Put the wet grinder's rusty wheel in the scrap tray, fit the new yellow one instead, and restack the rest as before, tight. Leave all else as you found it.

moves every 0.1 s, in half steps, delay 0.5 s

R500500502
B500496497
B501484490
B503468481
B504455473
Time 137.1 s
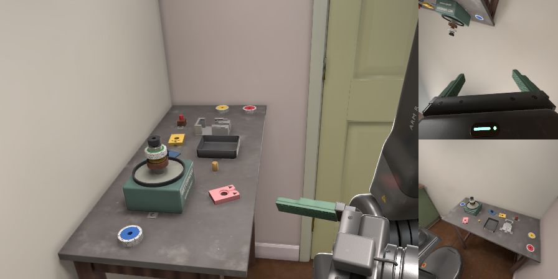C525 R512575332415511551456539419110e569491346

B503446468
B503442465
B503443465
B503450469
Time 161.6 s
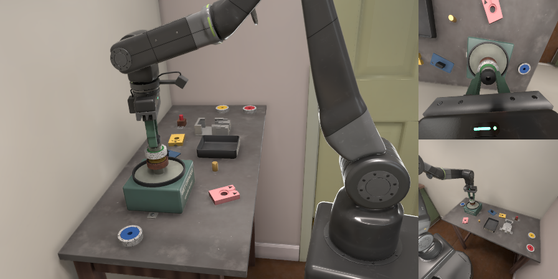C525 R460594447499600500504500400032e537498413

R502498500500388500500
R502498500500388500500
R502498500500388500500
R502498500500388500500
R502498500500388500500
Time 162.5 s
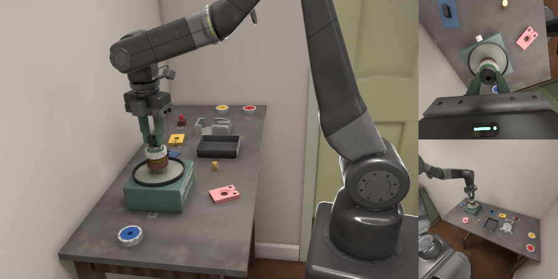C525 R460594447500600499591500458032e537498413

R500498500500386502500
R500498500500388502500
R500498500500388502500
R500498500500388502500
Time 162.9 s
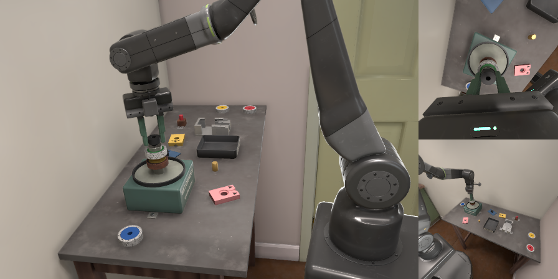C525 R460594447500600499592500538032e537498413

R500498500500388502500
R500498500500388500500
R500498500500388500500
R500498500498388502500
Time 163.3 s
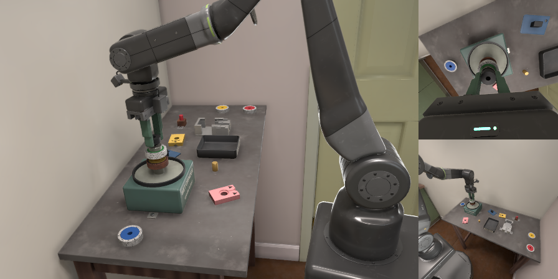C525 R460594447501600500534500594032e537498413

R500498500498388500500
R500498498500388500500
R500498498498386500500
R502498498498386500500
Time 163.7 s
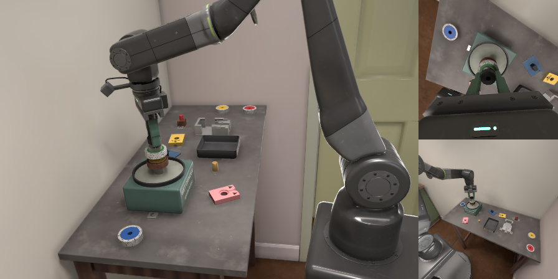C525 R460594447501600500464500593032e537498413

R502498498500388500500
R502498498500388500500
R502498498500388500500
R502498498500390500500
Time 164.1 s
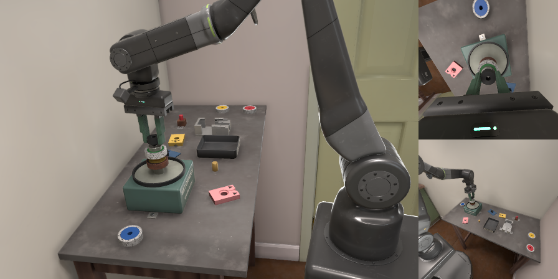C525 R460594447500600501404500528032e537498413

R502498498500424500500
R502498500500468500500
hold
hold
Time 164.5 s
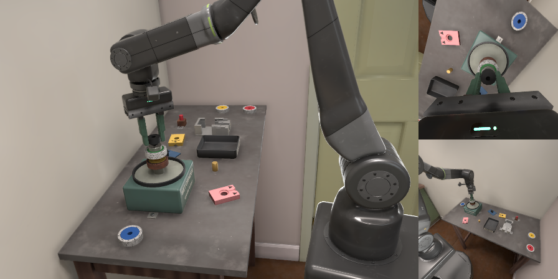C525 R460594447499600500415500448032e538498413

R502498500500500500510
hold
hold
hold
